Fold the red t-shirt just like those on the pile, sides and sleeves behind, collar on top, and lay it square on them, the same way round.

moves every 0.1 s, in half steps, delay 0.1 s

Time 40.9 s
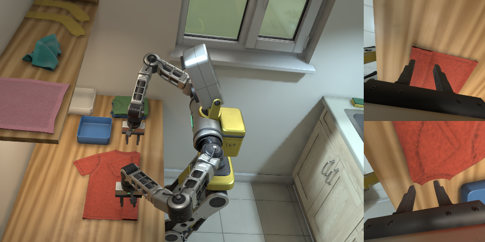C540 R481838592500600500400500495042e495755657 L487839496500600500400500494043e534766445

L498500499 B503500510
B503500512
B503500514
B504500516
B504500517
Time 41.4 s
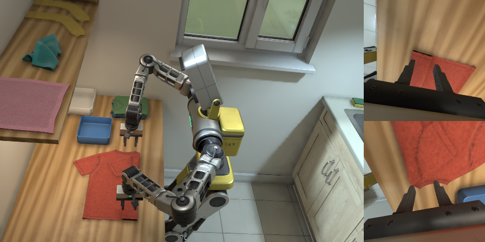C540 R479838587500600500400500490042e489755653 L488839491500600500401500490043e538766443

B504500517
B504500517
B505500516
B504500516
B504500515
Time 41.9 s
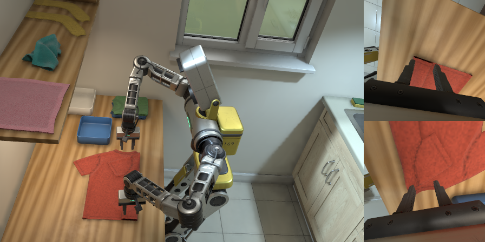C540 R475839581500600500401500484042e482755647 L491839486500600500401500484043e544766441

B503500513
B503500511
B502500509
B502500507
B501500504
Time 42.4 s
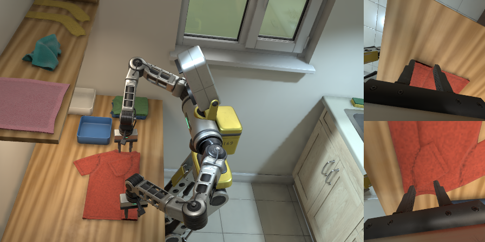C540 R474838577500600500402500480042e478755643 L493839482500600500402500480043e548766439

hold
hold
hold
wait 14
R481500496500496500500 L482500503500502500500
R463500492500492500500 L464500509
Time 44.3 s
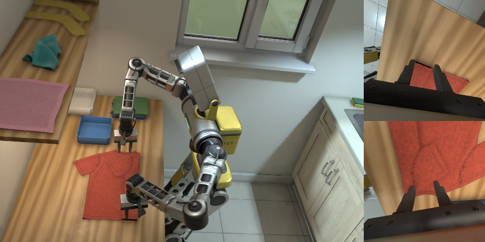C540 R473838577500600500402500480042e477755643 L493839482500600500402500479043e547766440

R451502489500490500500 L452502513500504500500
R448502490500488500500 L448502513500506500497
R444502488500486500500 L446500512500506500500
R442502488500486500497 L443500513500504500500
R440500487500488500500 L442502514500504500500
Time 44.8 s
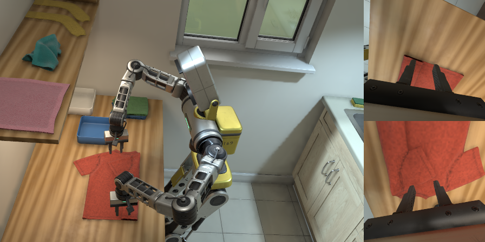C540 R460839574500600500405500469042e475757638 L479839485501600500401501484040e534766445

R438500486499488502500 L440502515499506502500
R437502485499486502500 L438502514501506503500
R437502485500486500500 L438500514502506501500
R437502485500486500500 L438500514500506500500
R437502485500486500497 L438502514499504502497e456500539
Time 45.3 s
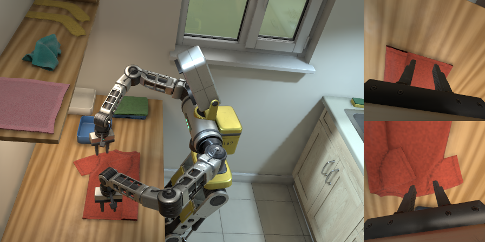C540 R443839570501600500409501458039e473762630 L463839489501600501401501489040e521768454

R437502488499486502500 L441502513499504502500e457500540
R440500487499486502500 L443500513499506502500e459500541
R443500489500486500500 L445500514500506500500e461506542
R446500489500488500500 L448500513500504500500
R451502489501490503500 L452502511500504500500
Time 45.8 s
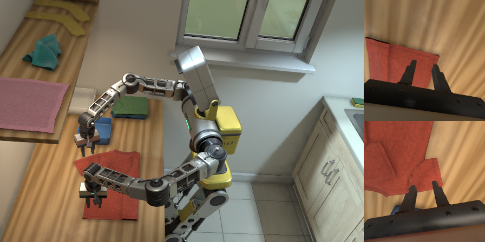C540 R427839567501600500415501447036e472767618 L448840493501600500400501493037e510769465

R457500490501490503500 L459500510
R475500495 L475502506499502502500
R489500498
hold
hold
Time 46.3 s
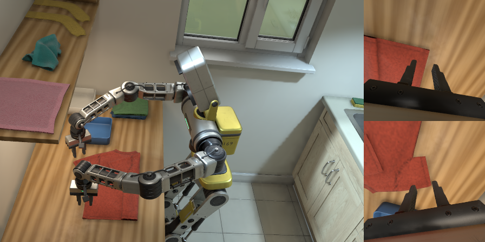C540 R420840565500600500419500442036e473770612 L441840494500600500400500496037e507770470

hold
hold
R500504500 L500504500
R500516500e501510498 L500516500e500516500
R500534500e499526497 L500534500e500532500
R500550500e501544498 L500548500e500544500
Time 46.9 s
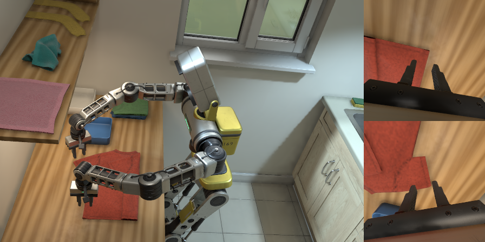C540 R420843565500600500418500442036e473772611 L441843494500600499400500495037e507773470

R500552500e501550498 L500552500e501548498
R500546500e500546500 L500548500e500546500
R501544498e500544500 L500546500e500546500
R500538500e499542502 L500538500e501542498
R500524500e499530502 L500524500e501532498
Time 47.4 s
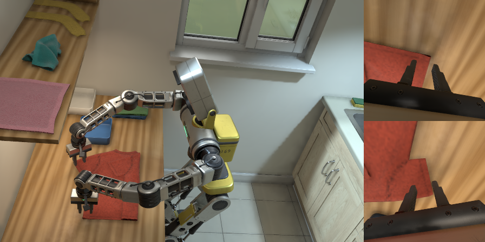C540 R420856565500600500419500442036e473785611 L441856494500600499400500495037e507786470

hold
R500500500
hold
hold
hold
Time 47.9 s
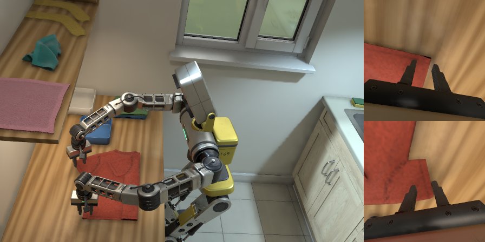C540 R420857565500600500418500442036e473786611 L441857494500600499400500495037e507788470

R500504500501500498500 L500504500501500498500
R500512500503502495500 L502510501503500495500
R501518498504504493500 L502512501501500494500
R500520500 L503512499500500496500
R498518499 L503514499
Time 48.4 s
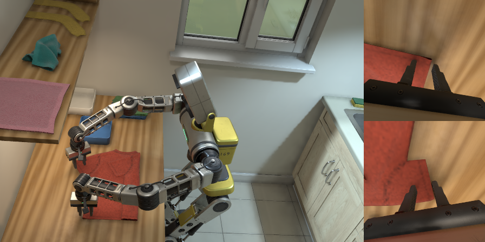C540 R420860565503600502417504444036e473789607 L441859494504600501400504495037e506789472

R498518499 L502518501
R497518498 L500520500
R497518498 L500520500
R498518499 L500518500
L500516500
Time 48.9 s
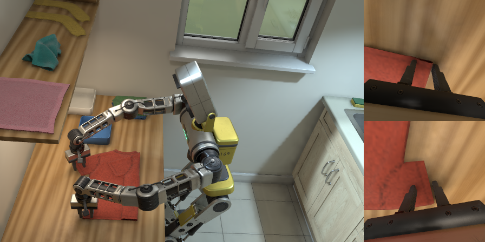C540 R419863565503600502417504444037e474792604 L441863494503600501400503495037e506791473

R500514500
R498512499 L500512500
hold
R498510499 L500510500
L500508500
R500508500
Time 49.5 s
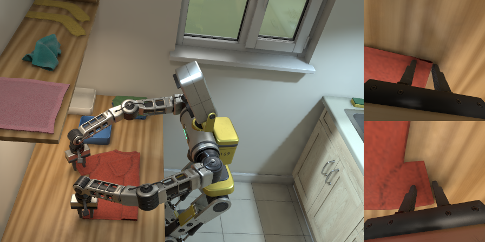C540 R419863565503600502417504444036e474792604 L441863494504600500400504495037e505791473

hold
hold
R498508499
R498508499500500500497 L500508500500500500497
R500508500
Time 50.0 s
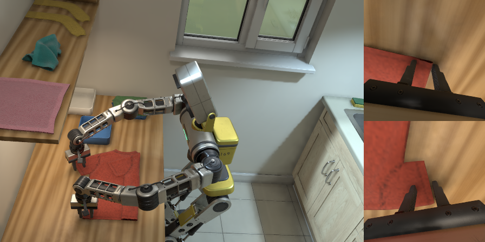C540 R419863565503600502417504444034e474792604 L441863494504600500400504495034e505791473

R502508501499500502495 L503508499502500501494
hold
R502510501500500500497 L503508499500500500497
R503510502 L504508500
R503510502500500500496 L504508500500500500497
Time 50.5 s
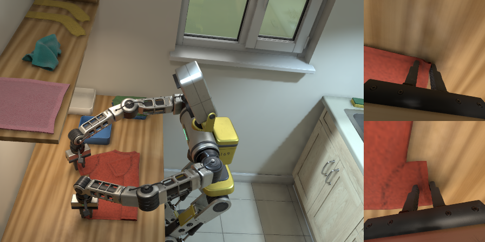C540 R420863565503600502417504444026e474791606 L442863494504600501400504495025e506791472

R505510503 L505508499
R505510503500500500496 L505508499500500500497
R505508503 L505510499
R503508502500500500497 L505510499500500500496
R505508503 L507510500
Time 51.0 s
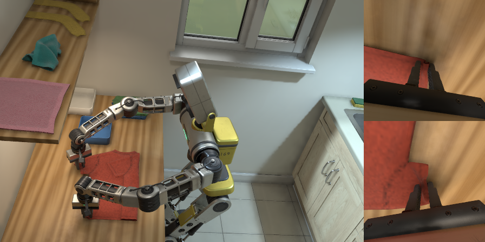C540 R421863565502600502417503444015e473790608 L443863494503600501400503495014e507791471

R505508503500500500497 L505510499500500500497
R505508503 L507510500
R502508504499500497497 L505510499501500498497
R504508505 L507510500
R504508505500500500497 L507510500498500499497
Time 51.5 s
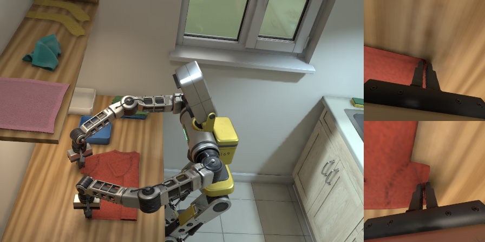C540 R421863566503600502417503444008e473790610 L444863494503600501400503495008e507790469

R506508506 L507510500
L507510500
R505508503 L507510500501500498500
L505510499
L504510498501500498490
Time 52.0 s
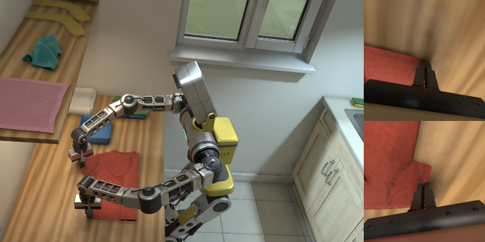C540 R422863567502600502417503444004e473789612 L445863495503600501400503495004e508790469

L503512499
hold
R502510501
L503510499
hold
R502508501
hold
L503512499
hold
L503510499
hold
R502510501
hold
R502508501
L503512499
hold
hold
R502510501 L503510499
hold
hold
R502508501
L503512499
hold
hold
L503510499
R502510501
hold
hold
R502508501
L503512499
hold
hold
L503510499
R502510501
hold
hold
R502508501 L503512499
hold
hold
L503510499
R502510501
hold
R502508501
hold
L503512499
hold
R502510501
L503510499
hold
R502508501
hold
L503512499
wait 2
R506492501509500505500 L505504499499500502500
R513474501517500510500 L508498498499500506500
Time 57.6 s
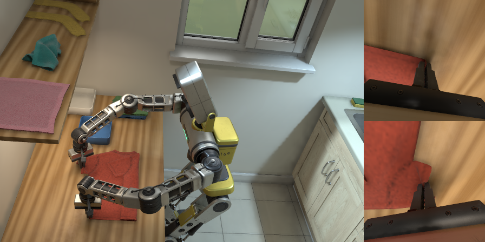C540 R422863567502600502417503444004e473788612 L445863495503600501400503495003e508790468

R518460501520502514500 L510492499499500509500
R522458502519506516500 L510484499501500510500
R524460503519508516500 L510482499501500510500
R527462502519508516500 L512482500499500509500
R528464500517508515500 L513482501499500509500
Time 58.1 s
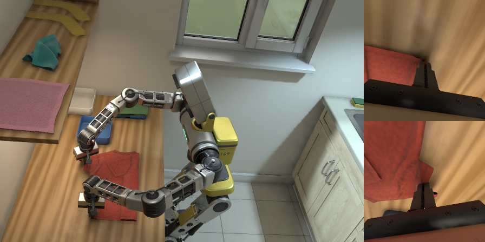C540 R428853567489597520415501448004e473777613 L447859494494600500400494495003e513787462

R529464501517510515500 L513482501499500509500
R531466502514512515500 L514482499500500507500
R532466501514514515500 L516482500500500507500
R532468501512516514500 L516482500499500509500
R535470500512516514500 L516484500499500509500
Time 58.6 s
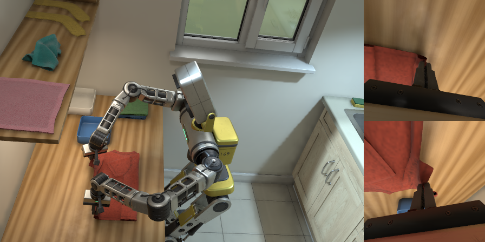C540 R436843568478591535410495457004e475768611 L451854495487599500401487495003e518784456

R537470501510516515500 L516486500499500509500
R537470501508518514500 L515486502501500510500
R537472501505520515500 L514486499501500510500
R539476500505520515500 L514488499499500509500
R541480501503520514500 L513490501499500509500
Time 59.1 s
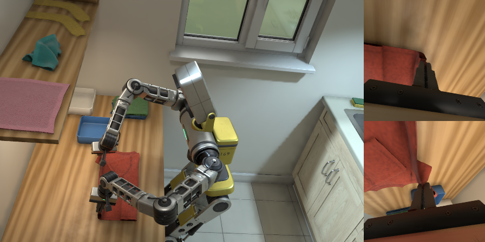C540 R446836568472585545405484471004e477761608 L455850495478598500403478495003e524782452

R543484502503520514500 L513492501499500509500
R543494502501520514500 L512498500499500509500
R541506501498520515500e507488488 L513502498499500509500
R538512502496520514500 L510506499499500509500
R537516501495518513500 L507506500499500509500
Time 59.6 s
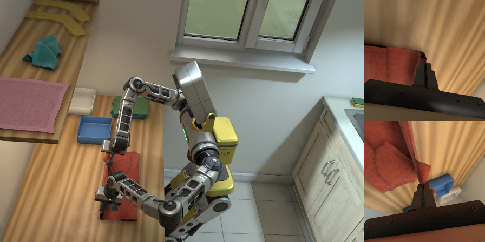C540 R457834569470581551405471489004e479758605 L459849495470595499405470495003e529782448

R534520502493518515500 L506510501499500509500
R528520500492518514500 L504510500499500509500
R516512500495512509500 L503506499
hold
hold
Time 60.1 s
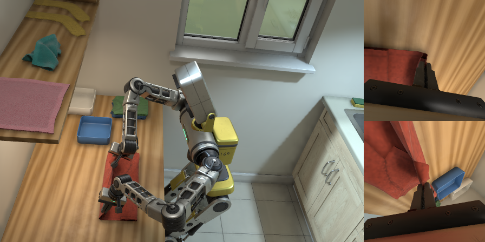C540 R464838569468580551408461503004e479758604 L460851495464593499407464496003e531784447

hold
hold
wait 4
R509506501497502510500 L499500502500500512500
R517512499495506520500 L499500502499500521500
R520516498493508519500 L502502501500500519500
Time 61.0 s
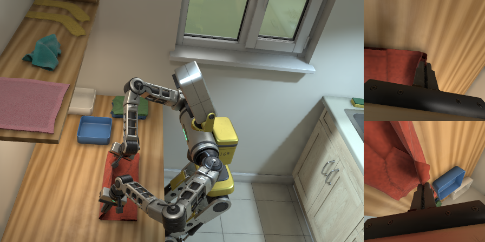C540 R465839569464579550411455506004e480758603 L460851495457590499410457496003e532785446

R519518500491510515500 L502508501500500512500
R518522501490510513500 L499512502499500509500
R518522501489510510500 L500512500499500509500
R516524500489508510500 L501512498500500507500
R516524500487508511500 L502512501500500507500
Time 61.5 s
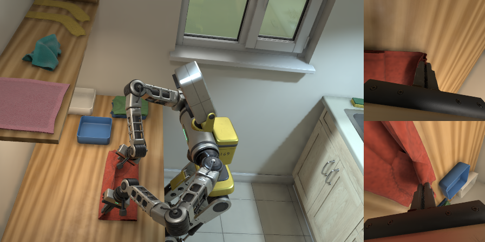C540 R470845569459578546418446518004e479760601 L460854495449586499414449496003e535787445

R514524499486508512500 L500512500499500509500e504500498
R516524500487508511500 L500512500499500509500e503504499
R516526500487506511500 L500510500500500507500
R513526501487504511500 L503510499500500507500
R513526501486504512500 L503510499499500509500
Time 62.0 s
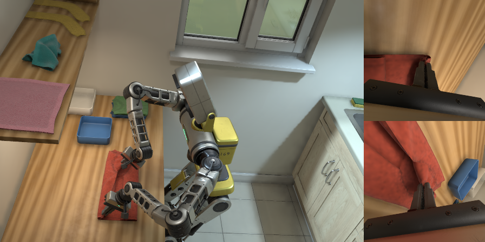C540 R474851569453579539425441530004e479762600 L460856495443582498418443496003e536789444

R513528501486504512500 L502512501499500509500
R512530500484502511500 L502512501500500507500e512524496
R509526501487500511500 L503510499500500507500e514528497
R505516499491500507500 Le508514498
L500502500
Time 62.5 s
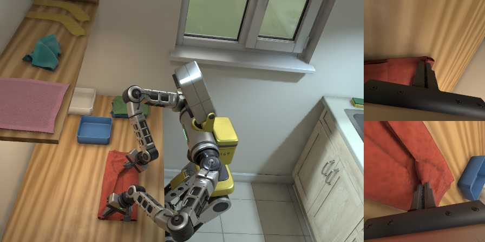C540 R477858569446579530431438538004e478766598 L461859495438579498422438496003e538794443

hold
hold
R496498502500500500507 L497498501500500500510
R495494504500500500514 L496494500500500500515e499504502
R496494502499500497500 L496494500499500497500e500504500
R501494498497500493500 L501496498500500493500
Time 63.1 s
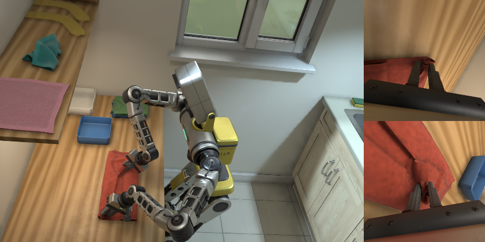C540 R476857570446579530431439539018e478765599 L460858495438579498421438496018e538794444

R508496495494500487500 L509494501501500487500
R516496493491500483500 L518494501501500482500
R522494487490500482500e497490524 L524494503501500479500
R524494487488500481500 L527494502500500477500
R523494486488500481500 L527494502500500477500
